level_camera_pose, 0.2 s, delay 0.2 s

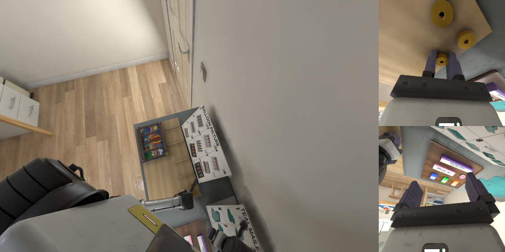R 128 720 -244, -17 98 -13, 79 6 -61, 94. L -16 953 -99, 0 100 0, 73 0 -68, 25. Base. Camera 1797, 0 93 36, 100 0 0
R532680189483598487579506439094 L496738225500600500573500432025 B500500500

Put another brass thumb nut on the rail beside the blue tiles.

L496736225500600500573500432001
